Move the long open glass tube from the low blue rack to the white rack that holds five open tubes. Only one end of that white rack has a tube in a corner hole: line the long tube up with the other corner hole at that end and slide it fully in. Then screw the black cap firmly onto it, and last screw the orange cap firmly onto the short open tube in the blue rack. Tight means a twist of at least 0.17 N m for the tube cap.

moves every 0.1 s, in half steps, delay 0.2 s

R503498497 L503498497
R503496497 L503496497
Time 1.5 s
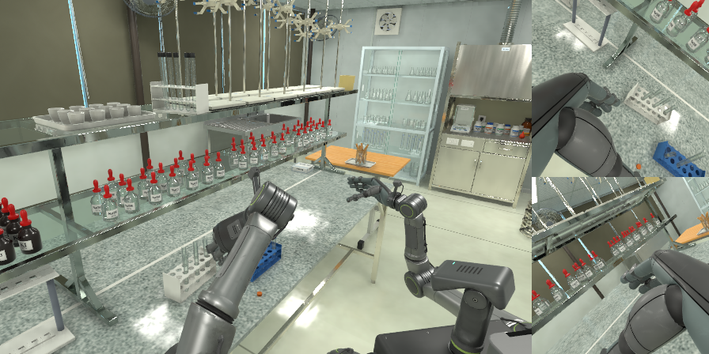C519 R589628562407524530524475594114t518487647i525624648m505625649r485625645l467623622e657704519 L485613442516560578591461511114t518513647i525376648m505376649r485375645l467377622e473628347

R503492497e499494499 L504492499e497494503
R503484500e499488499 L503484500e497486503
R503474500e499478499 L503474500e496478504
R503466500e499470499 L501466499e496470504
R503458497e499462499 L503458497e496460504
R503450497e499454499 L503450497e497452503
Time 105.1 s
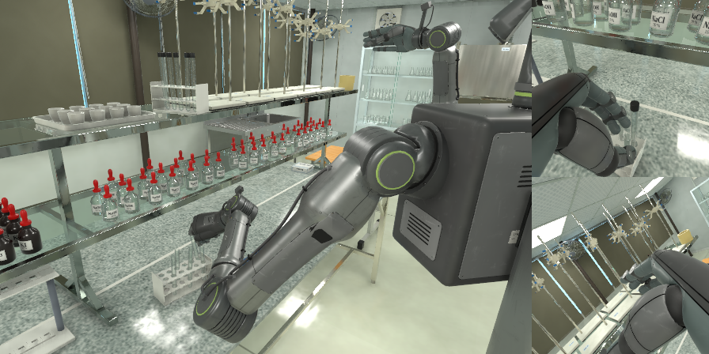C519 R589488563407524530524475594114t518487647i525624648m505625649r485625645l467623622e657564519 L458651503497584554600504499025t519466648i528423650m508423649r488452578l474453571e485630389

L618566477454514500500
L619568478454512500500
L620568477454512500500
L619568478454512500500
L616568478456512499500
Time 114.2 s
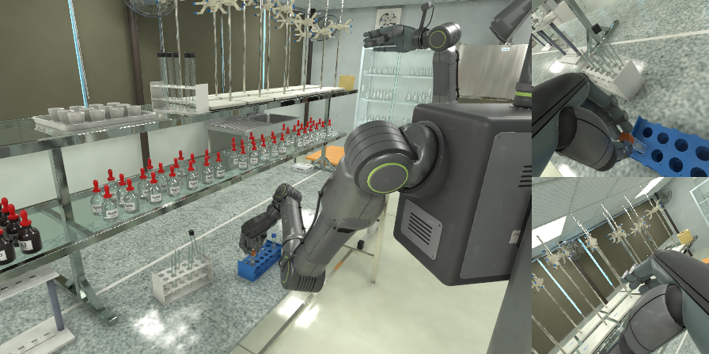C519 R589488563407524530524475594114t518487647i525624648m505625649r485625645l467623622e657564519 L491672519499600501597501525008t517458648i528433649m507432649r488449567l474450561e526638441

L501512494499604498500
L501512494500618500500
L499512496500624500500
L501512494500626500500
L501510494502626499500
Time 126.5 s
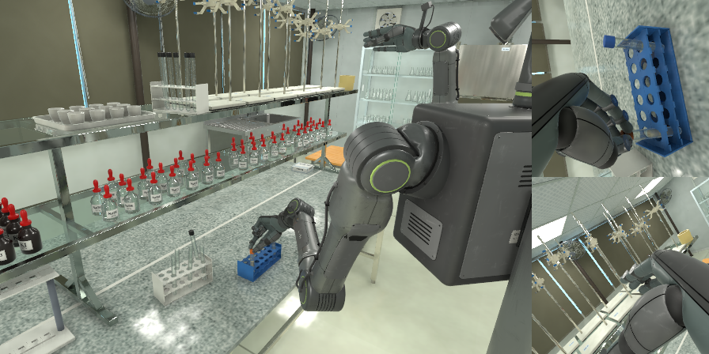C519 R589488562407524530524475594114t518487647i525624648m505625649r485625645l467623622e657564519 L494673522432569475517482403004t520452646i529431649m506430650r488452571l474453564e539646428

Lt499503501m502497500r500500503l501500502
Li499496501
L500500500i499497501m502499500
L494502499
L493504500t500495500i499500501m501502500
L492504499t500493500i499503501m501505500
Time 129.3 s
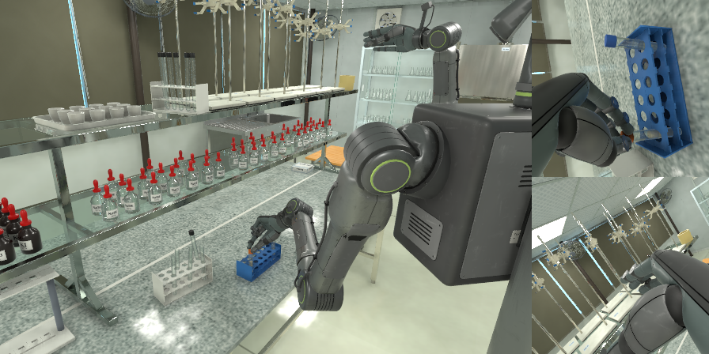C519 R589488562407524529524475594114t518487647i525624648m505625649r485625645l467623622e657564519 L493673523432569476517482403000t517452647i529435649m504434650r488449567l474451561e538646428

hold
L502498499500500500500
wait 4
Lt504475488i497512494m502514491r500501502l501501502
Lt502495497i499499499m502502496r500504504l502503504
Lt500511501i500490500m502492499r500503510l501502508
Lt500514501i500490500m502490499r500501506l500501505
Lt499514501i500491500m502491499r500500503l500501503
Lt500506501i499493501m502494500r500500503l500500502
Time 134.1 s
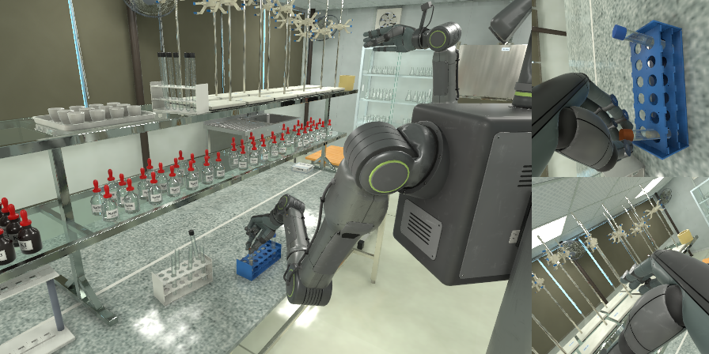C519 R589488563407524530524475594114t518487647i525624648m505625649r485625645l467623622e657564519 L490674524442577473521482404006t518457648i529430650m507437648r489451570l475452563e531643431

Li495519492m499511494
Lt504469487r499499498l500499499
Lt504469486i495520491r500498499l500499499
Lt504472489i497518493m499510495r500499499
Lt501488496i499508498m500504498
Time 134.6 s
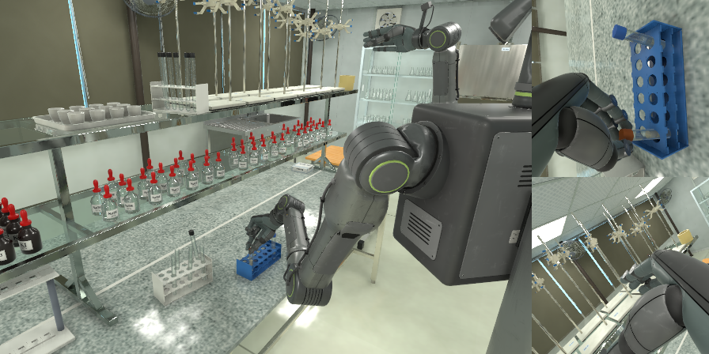C519 R589488562407524530524475594114t518487647i525624648m505625649r485625645l467623622e657564519 L490675524442577473521482404006t518457647i527430650m507437648r488450567l474450561e531643431

Lt500501500i501500500m500499500r500501501l500501501
hold
Li500499500m500499500
Lt500500499
Lt500501500i499498500m500498500
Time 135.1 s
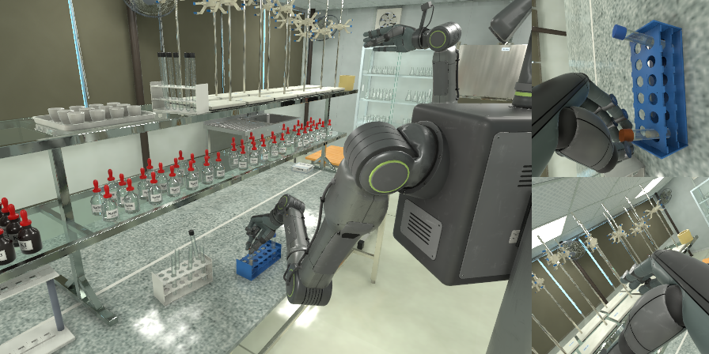C519 R589488563407524530524475594114t518487647i525624648m505625649r485625645l467623622e657564519 L490674524442577473521482404010t518460648i529428650m507435648r488451568l474451561e531643431

Lt500503499i499496499m500496499
Lt500503500
Lt500502500i500499500m500496500r500501502l501500502
Lt500500501i501502500m500496501r500503504l501502503
L503494500507500503500r500501507l501502506
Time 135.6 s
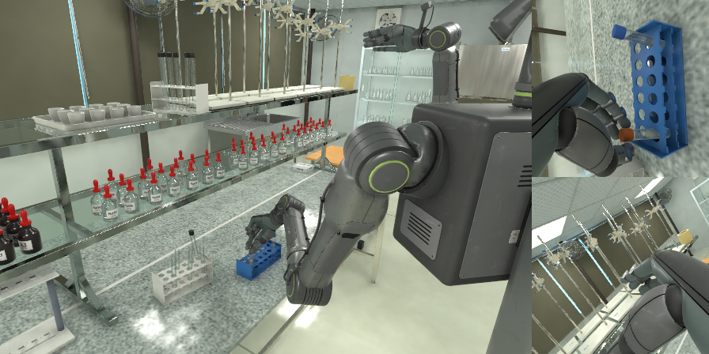C519 R589488563407524530524475594114t518487647i525624648m505625649r485625645l467623622e657564519 L490675524442576473521481404018t518463647i528424649m507430648r488451569l474451563e531643431

L507492503511500505500m500499501r500500509l501502508
L506492501511500505500t500497500i500504500m500503501r500499506
Lt500495500i500505500
L503494500t500499500i500505500m500505500
Li499501500m500505500
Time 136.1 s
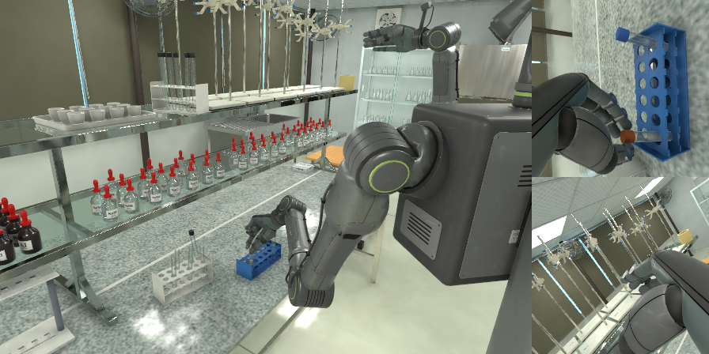C519 R589488562407524529524475594114t518487647i525624648m505625649r485625645l467623622e657564519 L491674524440577476521486403014t517461648i529429650m507431649r488452578l475454571e532644429

Lm500505500
Lm500505500
Lt501488497i499507498m500504498r500500499l500500499
Lt503476492i498512496m500509494r500500497l500500497
Lt504466486i497517493m499513491r500500496l501500497
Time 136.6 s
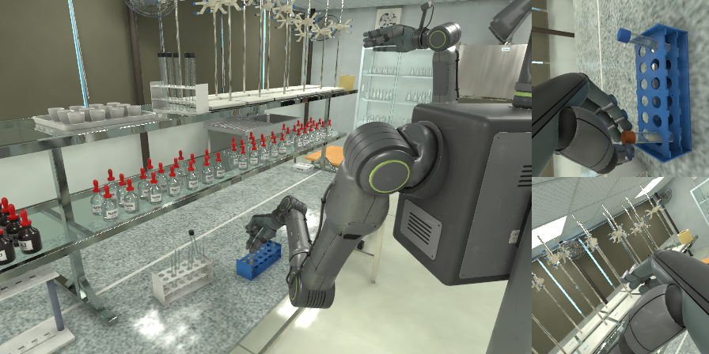C519 R589488563407524530524475594114t518487647i525624648m505625649r485625645l467623622e657564519 L491674525440577476521487403009t518461648i528431649m507437649r488452578l475454571e532644429

Lt503474490i498514494m499510494l501499497
Li498515495m499509496r500500497l501499497
Li497516494m500507497r500500497l501499497
Lt502476491i496517494r500500497l500500497
Lr500499497l500500497
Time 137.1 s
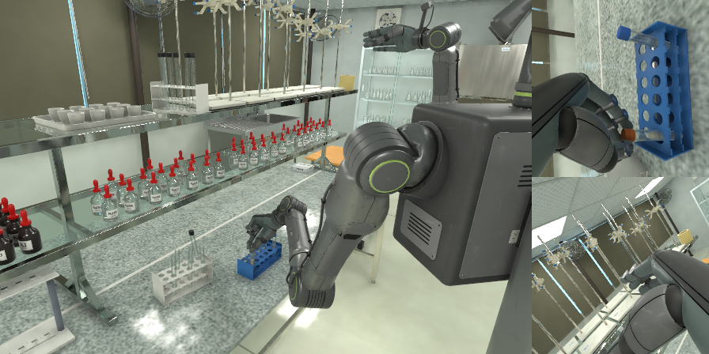C519 R589488563407524530524475594114t518487647i525624648m505625649r485625645l467623622e657564519 L491674525440577477521487403005t518458647i529430650m507440647r488452573l475453566e532644429

Lm499506497r500499497
Lr500499497l500499498
hold
Lm500505497r499499498l500499498
hold
L504498499502500506500
L508500501504502509500i496518493m499505498r500498499l500499499
L511504502504502509500
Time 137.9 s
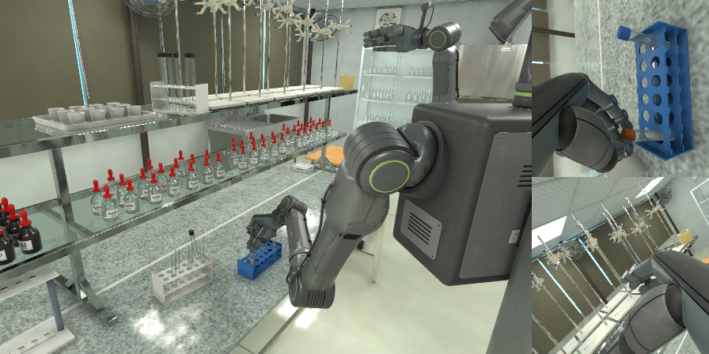C519 R589488562407524530524475594114t518487647i525624648m505625649r485625645l467623622e657564519 L491674525440577477521487403005t518458647i529430650m508439647r488450567l474452561e533644429

L510508500
L506512501t503473489i497520492m500507496
L503516500t504470487i496522491m500508495
L503516500t505466485i496523490m499510495
Lm499509495
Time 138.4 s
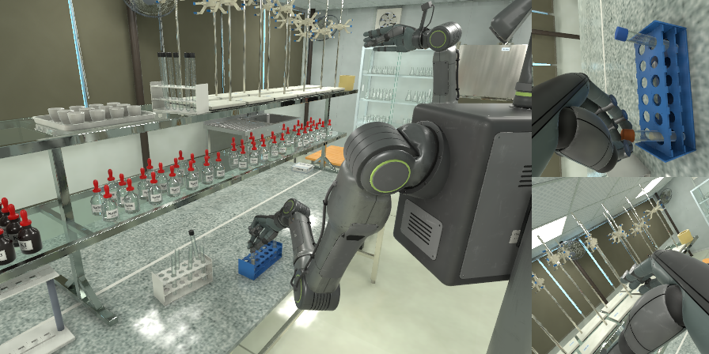C519 R589487562407524530524475594114t518487647i525624648m505625649r485625645l467623622e657564519 L492674526436574479521490403005t517457647i529430650m507440647r488449567l474451560e536645428

Lm500508496
Lm500508496
hold
hold
L503514498498516494500t508465484
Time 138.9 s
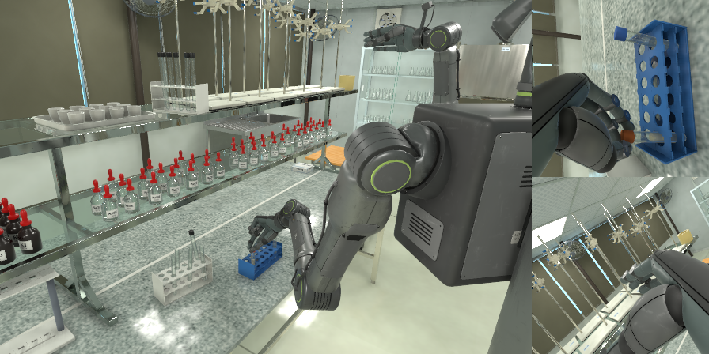C519 R589487562407524529524475594114t518487647i525624648m505625649r485625645l467623622e657564519 L491675526436574479521491403003t515458647i531434648m507440647r488449567l474451560e536645429

L502514499497532492500
L500514497498544490500
L499514496498550487500t510464484m500507497
L499514496497552485500t507465484i494515494m500511494
L498514497497550485500
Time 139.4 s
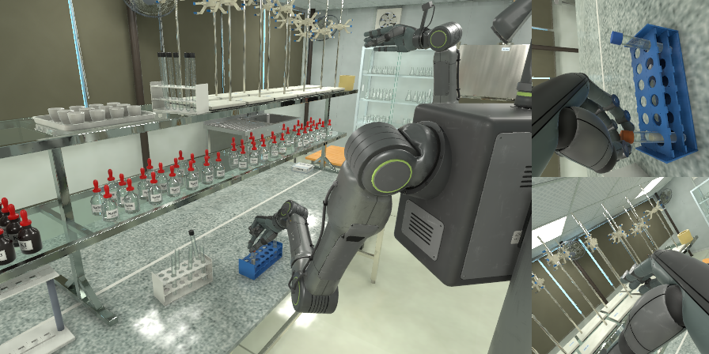C519 R590487562407523529524475594114t518487647i525624648m505625649r485625645l467623622e657564519 L492675526435576489505489401003t515458647i531434648m506441646r488449567l474451560e531646424

L498514497498538490500
hold
hold
hold
hold
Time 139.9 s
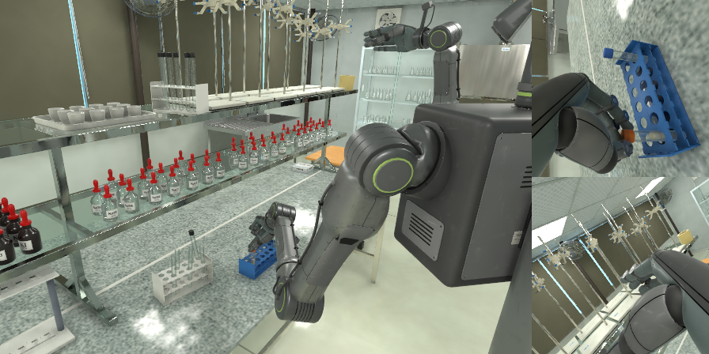C519 R589487562407524530524475594114t518487647i525624648m505625649r485625645l467623622e657564519 L491675527439579504478489403003t517458647i529433649m508442646r488449567l474451560e522645418

L502516499
L502516499499502496500
L500518497500516493500
L498520497499532491500
L497520495499544488500
L495520493498550487500
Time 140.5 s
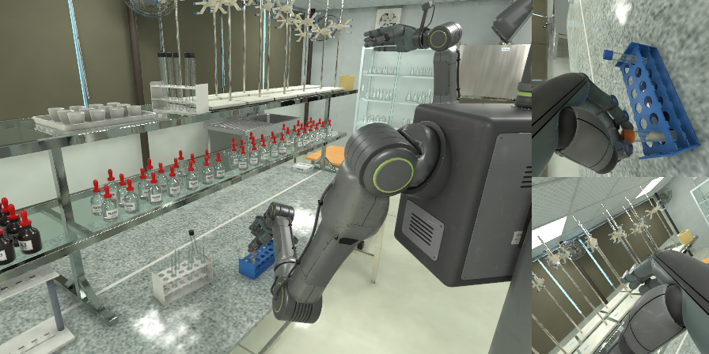C519 R589487562407524530524475594114t518487647i525624648m505625649r485625645l467623622e657564519 L492675527441580507474489404003t517458647i529433649m508442645r488449567l474451560e519645417

L497518495499552484500
L495518496497550485500
L496518498499538488500
L498516497t506465485m498506497
hold
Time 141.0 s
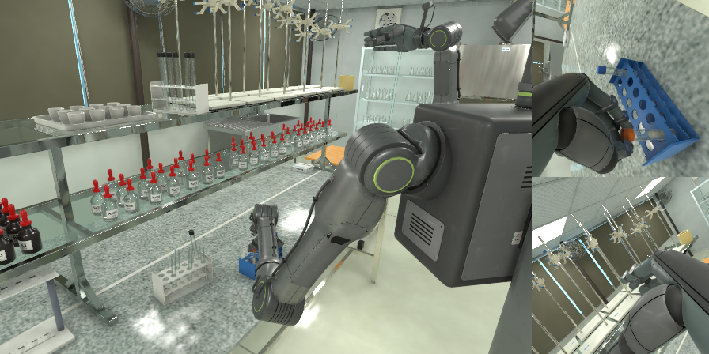C519 R589487562407524530524475594114t518487647i525624648m505625649r485625645l467623622e657564519 L491676528452584525442491419000t516457647i528434649m508446643r488449567l474451560e506641413

Lt506464485i496518493m499506498
hold
hold
L500502497t506466485i496520492m500507496
L499492496497500500500t505474490i497515494m500505497
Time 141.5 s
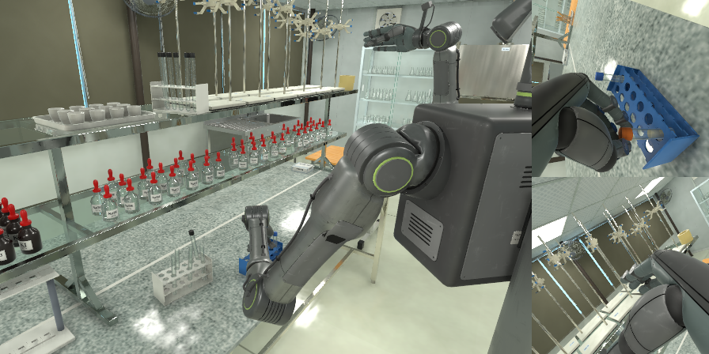C519 R589487562407524530524475594114t518487647i525624648m505625649r485625645l467623622e657564519 L491676527455585527439493421000t516455647i528433649m506446644r488449567l474451560e504640412

L499492496t501491497i499505498m500502499
Lt499500500i499500500m499500500
L502494496t499501500m500499500
Lt499501500i499501500m500499500
Li500500499m500498500
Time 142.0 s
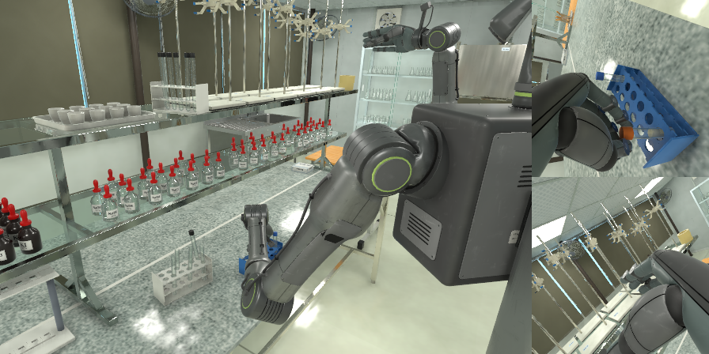C519 R589488563407524530524475594114t518487647i525624648m505625649r485625645l467623622e657564519 L491675527455585526439492421001t516457647i529430650m506446645r488449567l474451560e503639412

Lt500502499i500498499m500496500
Lt500506500i500495499m499488502r500502503l501502502
Lt501509501i500491499m500481504r500503504l500501504
Li500494500m501484504r500502507l501502507
Lt501503500i500498500m502490502r500501505
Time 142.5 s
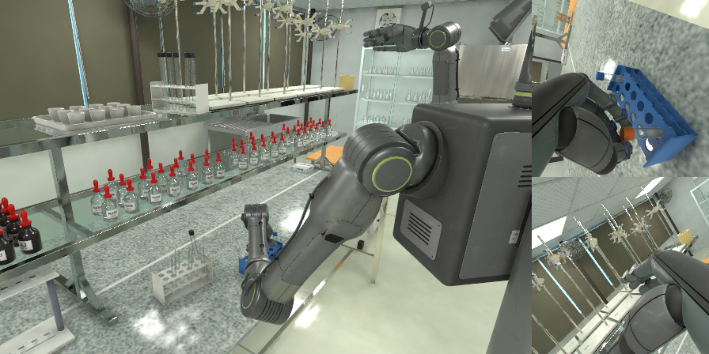C519 R589487562407524530524475594114t518487647i525624648m505625649r485625645l467623622e657564519 L491675527455585526439492421012t516461647i528426649m505437645r488450568l474452561e503639412

Lm501496501
Lt501500500m501498501r500500502l500500502
Lr500500502l500500502
Lm500499500r500500502l500500502
Lr500500503l500500502
hold
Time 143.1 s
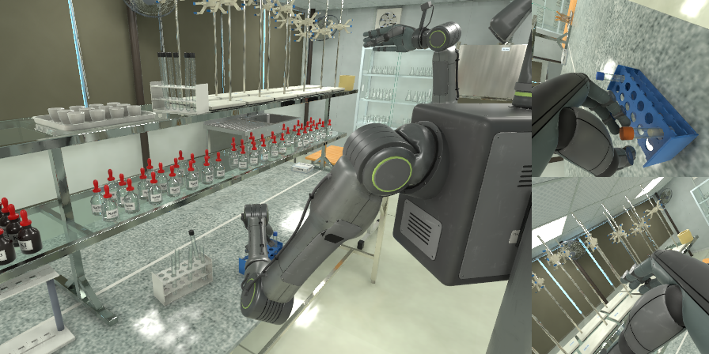C519 R589488562407524529524475594114t518487647i525624648m505625649r485625645l467623622e657564519 L491675527455585526439492421026t518466648i528422649m507423649r488452577l474453570e503639412

Ll501500501
hold
hold
hold
hold
L504498499
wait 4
L504492499496488491500
L504488499490478482500
L506484501487468475500
